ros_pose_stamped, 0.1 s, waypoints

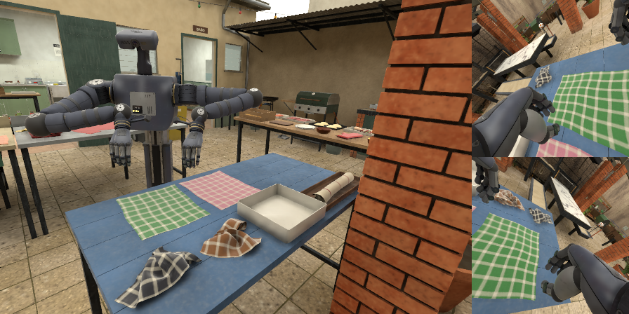R 401 8 175, 7 2 -100, 97 24 7, 22, tips 15 28 124, 21 65 125, 4 66 125, -12 67 122, -28 68 109. L 402 257 172, 7 -1 -100, -98 17 -7, 23, tips 15 -28 125, 21 -66 125, 4 -66 125, -13 -66 121, -28 -68 109. Base. Camera 1350 383 529, -94 7 -32, 6 100 4
right_pose: {position: {x: 0.4005, y: 0.0076, z: 0.1747}, orientation: {x: 0.614, y: 0.788, z: 0.030, w: 0.022}}
right_gripper: {position: 0.0220}
right_thumb: {thumb_x: 0.0151, thumb_y: 0.0283, thumb_z: 0.1238}
right_index: {index_x: 0.0213, index_y: 0.0651, index_z: 0.1250}
right_middle: {middle_x: 0.0042, middle_y: 0.0656, middle_z: 0.1249}
right_ring: {ring_x: -0.0123, ring_y: 0.0666, ring_z: 0.1219}
right_little: {little_x: -0.0279, little_y: 0.0680, little_z: 0.1094}
left_pose: {position: {x: 0.4021, y: 0.2572, z: 0.1718}, orientation: {x: -0.642, y: 0.766, z: -0.028, w: 0.022}}
left_gripper: {position: 0.0227}
left_thumb: {thumb_x: 0.0149, thumb_y: -0.0282, thumb_z: 0.1245}
left_index: {index_x: 0.0211, index_y: -0.0658, index_z: 0.1251}
left_middle: {middle_x: 0.0039, middle_y: -0.0660, middle_z: 0.1253}
left_ring: {ring_x: -0.0127, ring_y: -0.0663, ring_z: 0.1214}
left_little: {little_x: -0.0276, little_y: -0.0684, little_z: 0.1090}
base: {forward: 0.0000, left: 0.0000, turn_left: 0.000}

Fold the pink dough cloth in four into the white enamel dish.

right_pose: {position: {x: 0.4000, y: 0.0069, z: 0.1747}, orientation: {x: 0.618, y: 0.785, z: 0.029, w: 0.021}}
right_gripper: {position: 0.0218}
right_thumb: {thumb_x: 0.0152, thumb_y: 0.0280, thumb_z: 0.1239}
right_index: {index_x: 0.0212, index_y: 0.0653, index_z: 0.1251}
right_middle: {middle_x: 0.0041, middle_y: 0.0662, middle_z: 0.1251}
right_ring: {ring_x: -0.0124, ring_y: 0.0665, ring_z: 0.1219}
right_little: {little_x: -0.0278, little_y: 0.0679, little_z: 0.1094}
left_pose: {position: {x: 0.4018, y: 0.2571, z: 0.1719}, orientation: {x: -0.642, y: 0.766, z: -0.028, w: 0.022}}
left_thumb: {thumb_x: 0.0150, thumb_y: -0.0279, thumb_z: 0.1246}
left_index: {index_x: 0.0210, index_y: -0.0652, index_z: 0.1250}
left_middle: {middle_x: 0.0039, middle_y: -0.0657, middle_z: 0.1251}
left_ring: {ring_x: -0.0127, ring_y: -0.0661, ring_z: 0.1214}
left_little: {little_x: -0.0277, little_y: -0.0682, little_z: 0.1090}
base: {forward: 0.0094, left: 0.0008, turn_left: 0.188}
